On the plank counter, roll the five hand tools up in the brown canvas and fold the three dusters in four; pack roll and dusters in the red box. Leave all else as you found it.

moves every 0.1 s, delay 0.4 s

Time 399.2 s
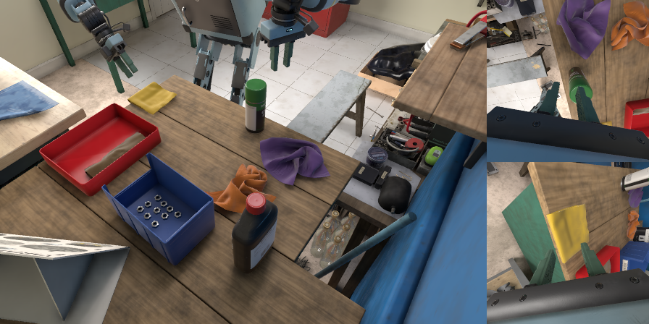C549 R398671505556571458557430457045e324609587 L524629447500600500413500451030e575595502

R495512504490500486500
R498514501489500486500
R501516499489500487500
R504516497490500488500
R506514496492500489500
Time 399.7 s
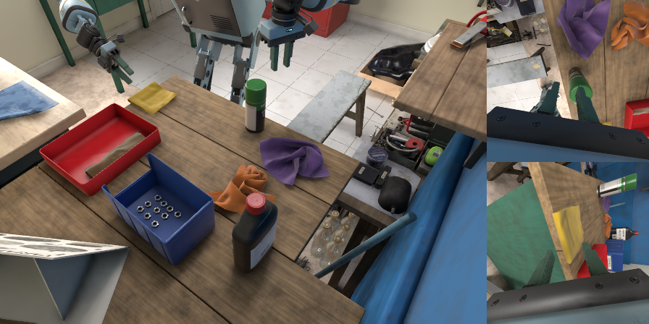C549 R394678508571547448538412471049e323626602 L524629447500600500413500451030e575595502

R506512496494500492500
R504508497496500494500
R502504499
R501501500499501499500
R500500500
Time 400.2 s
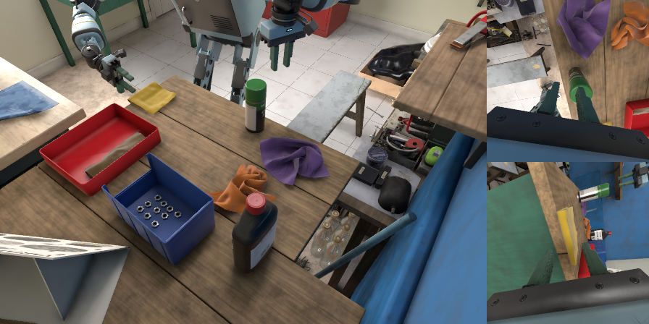C549 R394686507579520442516402488049e331647608 L524629447500600500413500451030e575595502

hold
R500500500500500500497
R502500499500500500497
R504500497
R505500496
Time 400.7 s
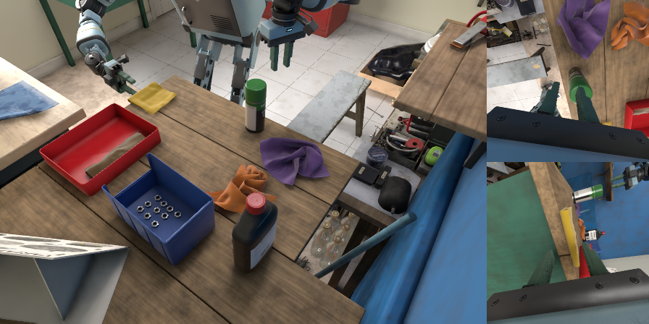C549 R395688506579513441510401492049e335652608 L524629447500600500413500451030e575595502

R505500497
R504500497
R504500497
R505500497500499500496
R505499497
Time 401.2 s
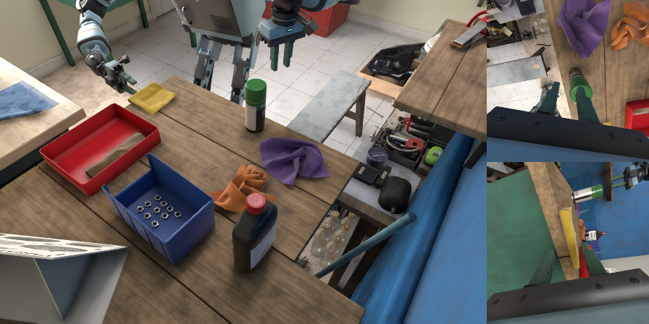C549 R397688505579513441510401492046e335653607 L524629447500600500413500451030e575595502

R505499496500500500500
R505500497
R505500497
R504500497
R504500496
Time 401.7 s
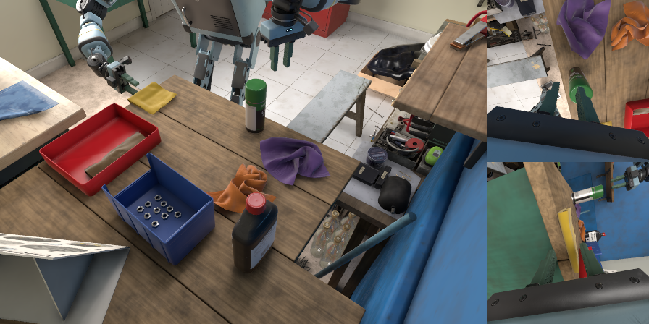C549 R399688504580513441510401492042e336653605 L524629447500600500413500451030e575595502

R505500496500500500497
R505500497
R504500497
R503500498
R502500499
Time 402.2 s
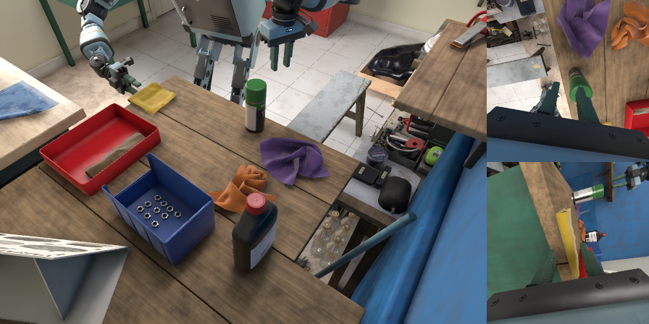C549 R402688502580513441510401492042e337654603 L524629447500600500413500451030e575595502

hold
hold
R501499499500500500485
R501499499500500500460
hold
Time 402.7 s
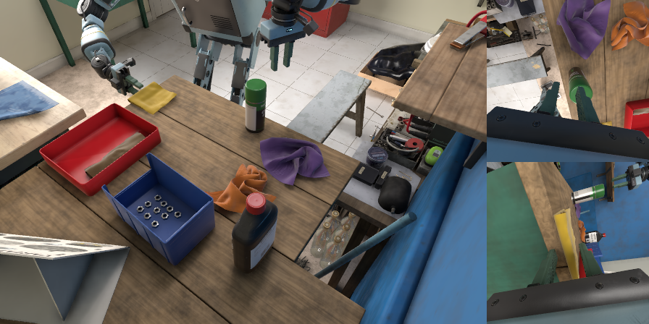C549 R404688500580513441510401492039e337655602 L524629447500600500413500451030e575595502

R500501500
hold
hold
hold
hold
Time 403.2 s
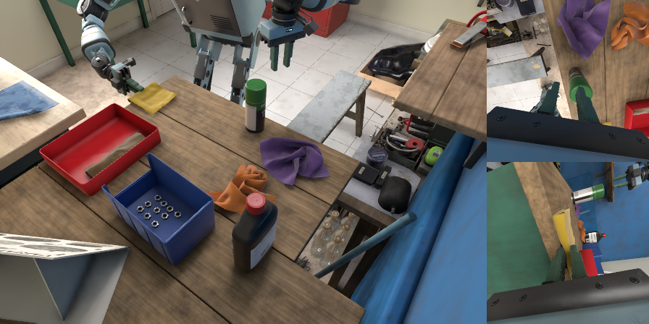C549 R404687500580513441510401492009e337655602 L524629447500600500413500451030e575595502

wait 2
R500494500501500502500
R501487500502500503500
R501480499503500505500
R502477499504500506500
R502476498504500506500
R503476497504501506500
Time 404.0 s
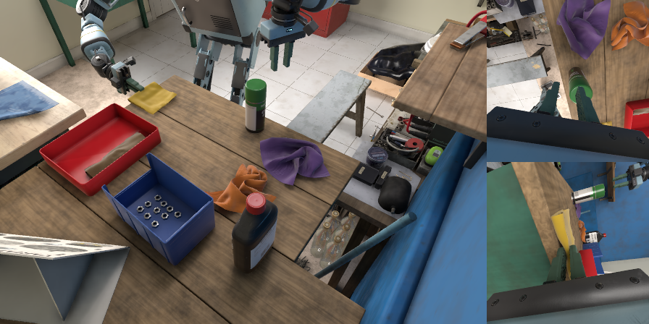C549 R404686500579515441512401491009e337654601 L524629447500600500413500451030e575595502

R503478496504505505500
R501481494504509503500
R501483493503511502500
R501483492503512502500
R502483492503513502500
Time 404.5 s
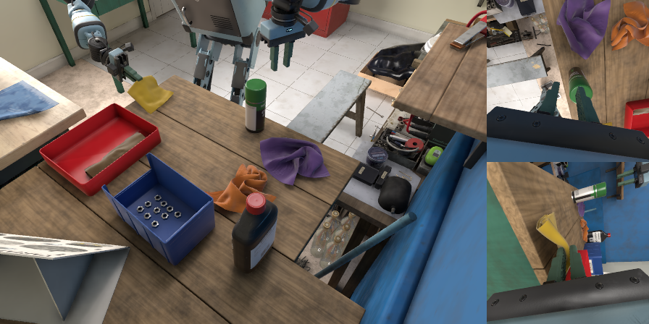C549 R405673499576527441522404484009e329639597 L524629447500600500413500451030e575595502

R501483492503512503500
R500484492503512503500e505452475
R499485492503513503500e508461478
R500486491503513503500
R500487489503512503500
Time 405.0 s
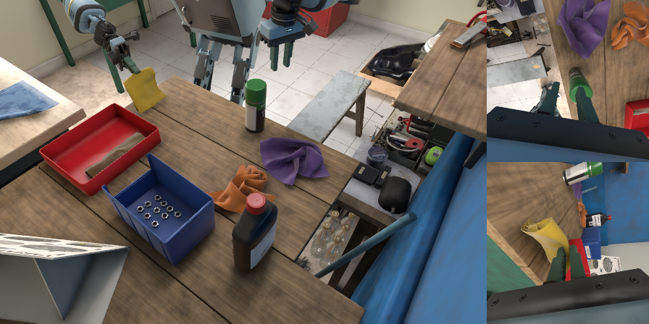C549 R406664495561533428520406474009e325617588 L524629447500600500413500451030e575595502

R499489488503512502500
R499490488503512501500
R499491487502513501500e511487483
R498493486502513501500e511495483
R498495486502513500500
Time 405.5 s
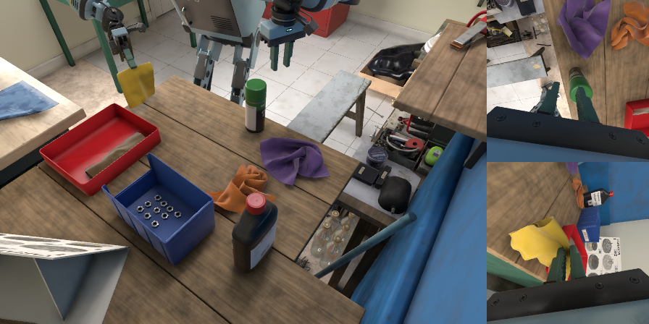C549 R406656490541540418518408465009e329596576 L524629447500600500413500451030e575595502

R497495485502513500500
R497495484502513500500
R497496484502512500500
R497496483501513500500
R497496484501513500500
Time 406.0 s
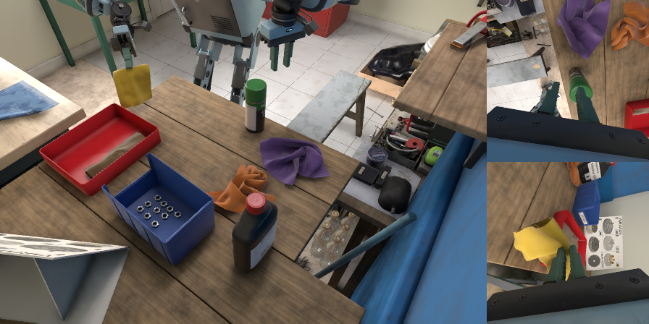C549 R404652483520544412509410457009e336590567 L524629447500600500413500451030e575595502

R497497484502513500500
R497497484502512500500
R496498484502513501500e520495483
R496498485502513501500e520495484
R495498484501512500500e520497485
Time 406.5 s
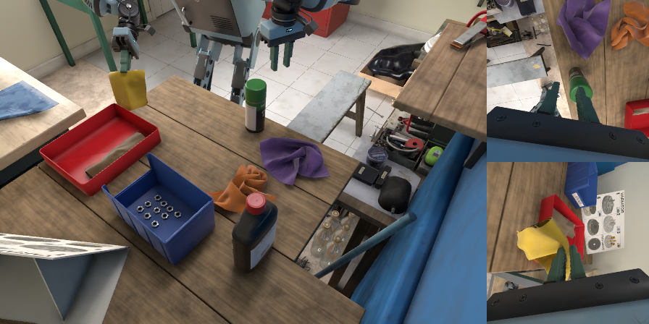C549 R403650474500546411499411454009e344587557 L524629447500600500413500451030e575595502

R494498483501512500500e517499487
R493499480501511500500e515503488
R491500477501510500500e517505487
R490501476500509500500
R489500476499509500500
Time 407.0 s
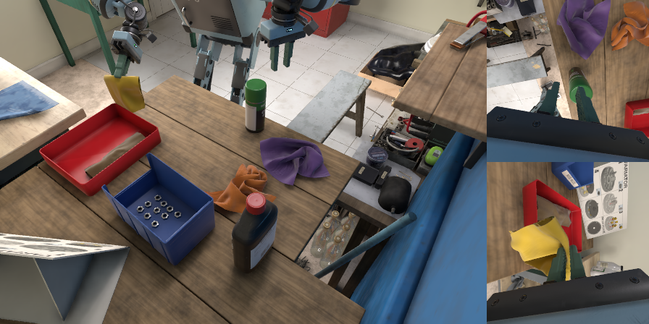C549 R400649465479549415488413452009e354585549 L524628447500600500413500451030e575595502

R488502476500510500500
R489502476500509500500
R489502476500509500500
R489502477500509500500e519509489
R490502479499508500500e518507491
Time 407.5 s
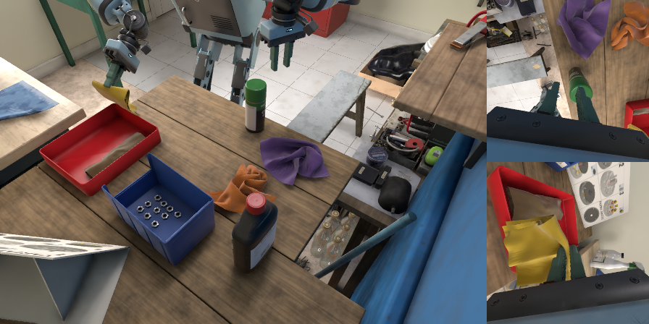C549 R395649453464550421480413455009e362588542 L524629447500600500413500451030e575595502

R492501482499507500500
R494501487500505500500
R496500491500504500500
R497500495
hold
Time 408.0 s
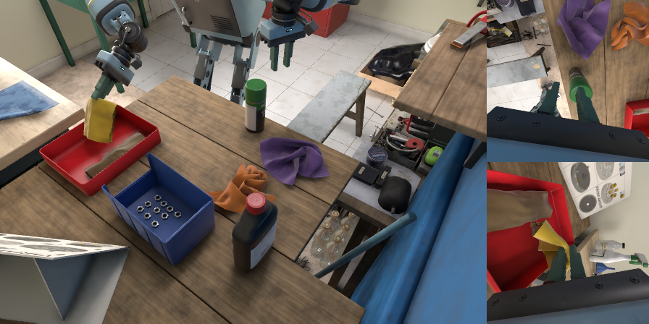C549 R389651440451549428472413459009e371593537 L524629447500600500413500451030e575595502

hold
hold
hold
hold
hold
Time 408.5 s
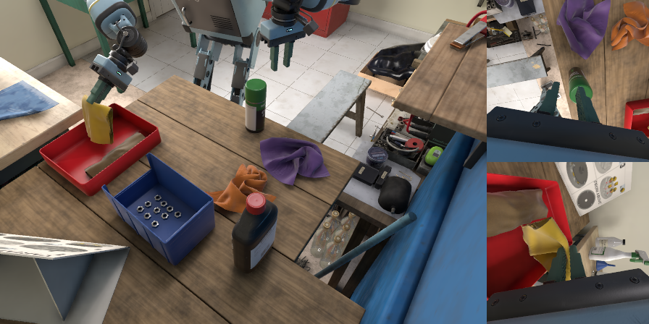C549 R387651437448549431470413460009e376596535 L524629447500600500413500451030e575595502

hold
hold
hold
hold
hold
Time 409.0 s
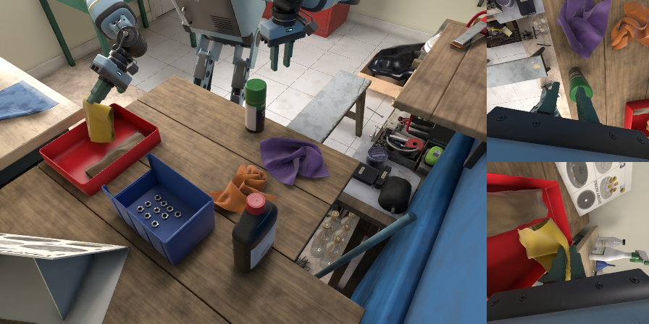C549 R387651437448549430470413460009e375596535 L524629447500600500413500451030e575595502

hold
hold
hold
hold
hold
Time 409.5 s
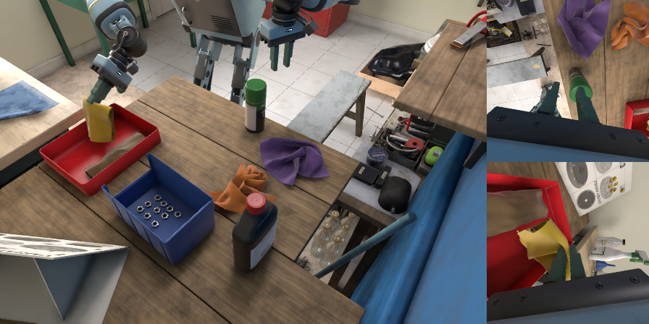C549 R387651437448549430470413460009e375596535 L524629447500600500413500451030e575595502

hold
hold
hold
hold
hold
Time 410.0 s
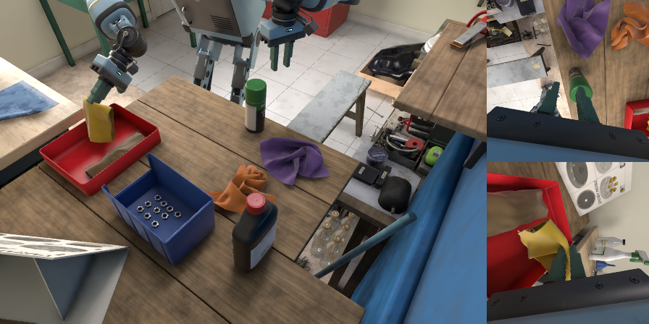C549 R387651437448549431470413460009e375596535 L524629447500600500413500451030e575595502

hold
R498500497
R494501492499500501500
R492502488498500501500
R490502486498500502500
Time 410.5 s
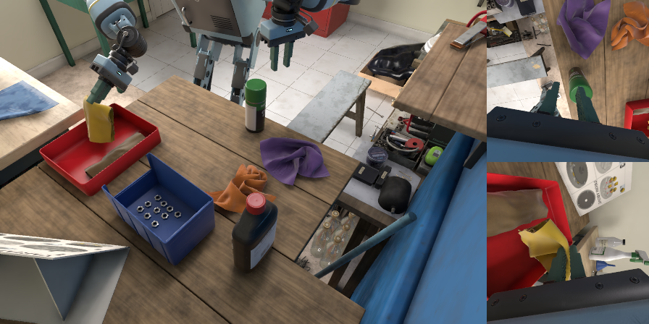C549 R387651437448549431470413460009e375596535 L524629447500600500413500451030e575595502

R489501486498500502500
R490502486498499501500
R490502486498500501500
R489502486498500502500
R489502486497500502500
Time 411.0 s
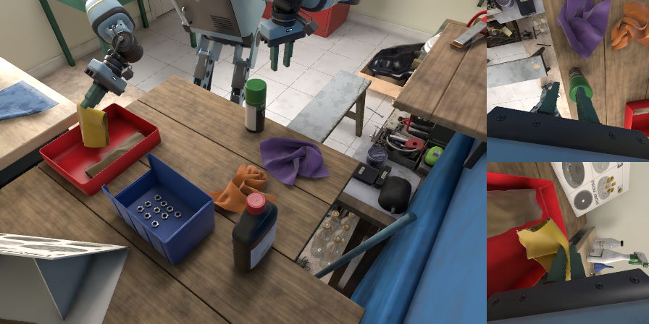C549 R383652432447547430472412462009e377599534 L524629447500600500413500451030e575595502

R489501486
R490502486498500501500
R490502486498499502500
R490503486498499502500
R489502485497500502500
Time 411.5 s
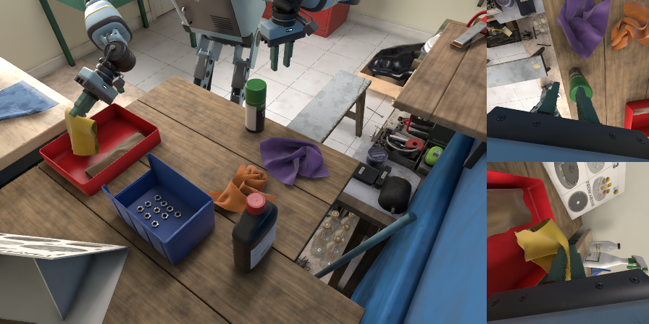C549 R378653424446543428474410466009e381604532 L524629447500600500413500451030e575595502

R491502487
R493502489498500501500
R494502492
R497508498
R500513502501500500500
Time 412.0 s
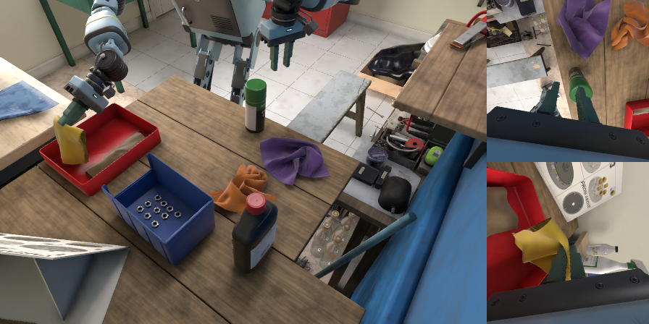C549 R372654416445538426477408469009e389612531 L524629447500600500413500451030e575595502

R503515504504500498500
R507515507506500495500
R509514511508500494500
R508513513509500493500
R510513513510500492500
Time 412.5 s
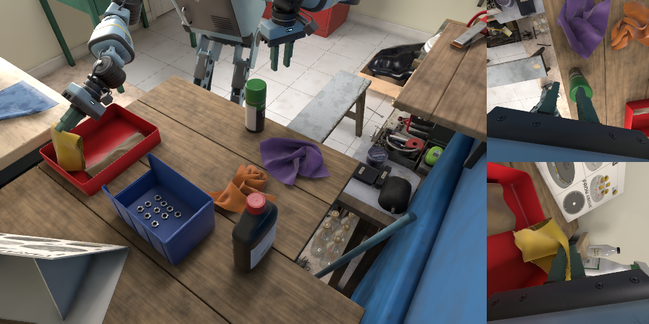C549 R370658415445538426478408469009e400620531 L524629447500600500413500451030e575595502

R510514512510500492500
R510514512510500493500
R509515512511500493500
R508515512511500492500
R508516512510500492500
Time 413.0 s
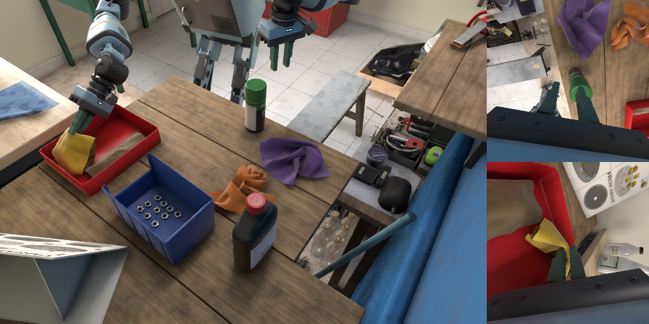C549 R375666421450556433467417455009e391616531 L524629447500600500413500451030e575595502

R508515512510500493500
R509515512510500493500
R510515513510500492500
R509515512510500492500
R508513511510500493500
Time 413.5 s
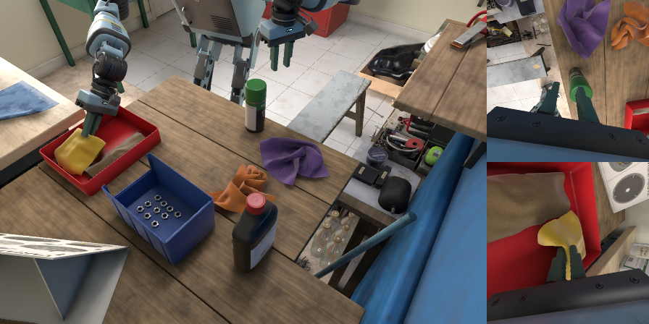C549 R380674427460573446456432441009e390617531 L524629447500600500413500451030e575595502

R507511510509500494500
R506509509506500496500
R504506507504500497500
R500503504
hold
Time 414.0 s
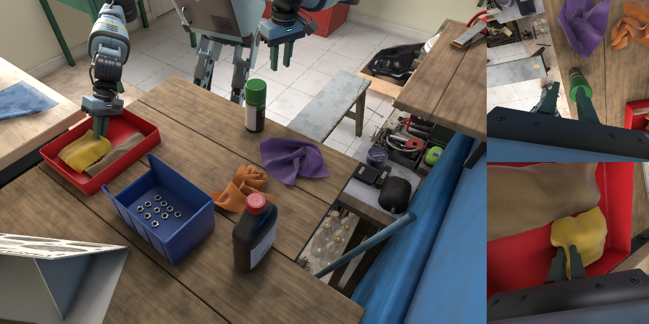C549 R385681433471587461448451430009e395619531 L524629447500600500413500451030e575595502

hold
hold
hold
R500500500500500500510
R500500500500500500506
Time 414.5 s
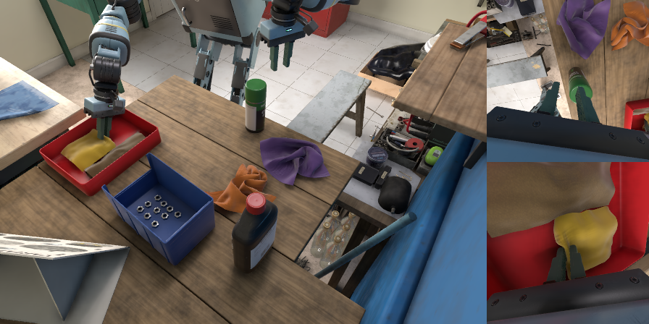C549 R386684436474590465446456428009e398620531 L524629447500600500413500451030e575595502

R500500500500500500505
R501499499
R501497499
R502495500e493495499
R502493502
hold
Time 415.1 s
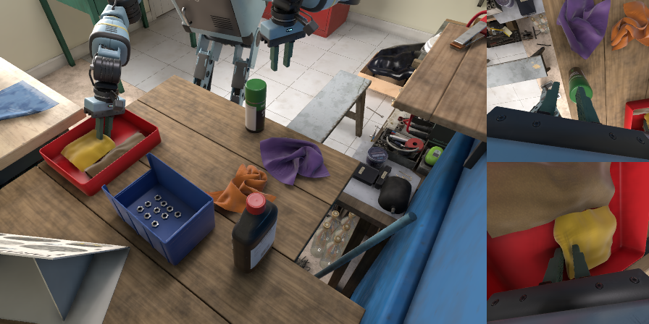C549 R386684436474590465446456428022e398620531 L524629447500600500413500451030e575595502

R500498501
hold
hold
R502491504
R505482508500500500503
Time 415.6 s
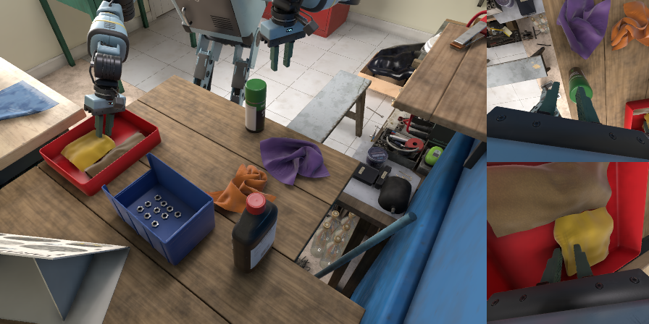C549 R386681436474590465446456428022e394617531 L524629447500600500413500451030e575595502

R508473513499500498500
R511470518499501496500
R513468522496501492500
R515471524494500489500e455477517
R515472526494500488500
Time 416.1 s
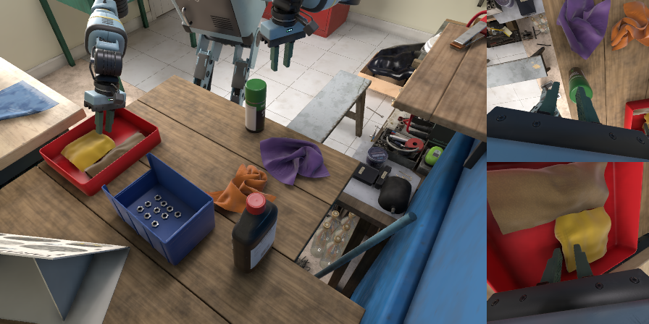C549 R388677437474590465446456428024e387614531 L524629447500600500413500451030e575595502

R517474527494500487500
R518478528493501486500
R518484528492501485500
R519489527492500485500
R519495527492500485500e474506521
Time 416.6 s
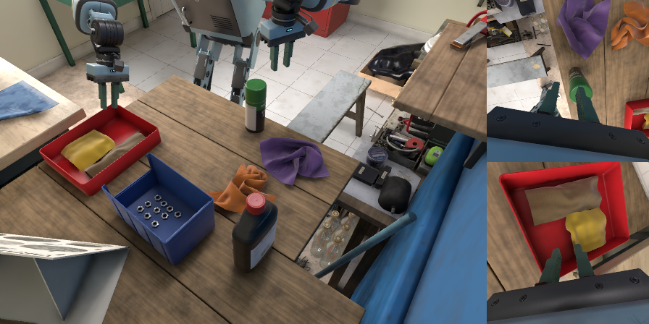C549 R395662449486590458440458432025e365602539 L524629447500600500413500451030e575595502

R520498527492500485500
R520500528492501485500
R520500528492501485500
R520500528492500485500
R519500528492500485500
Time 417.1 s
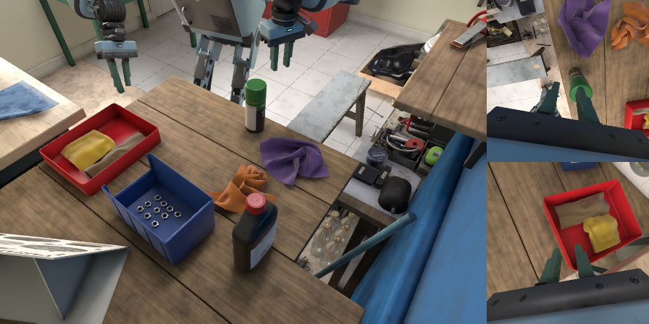C549 R404654463508583445429466438025e348602550 L524629447500600500413500451030e575595502

R519500528492500485500
R519499528492501485500e489525520
R519499527492501485500
R518499527492500485500
R518500528492500486500
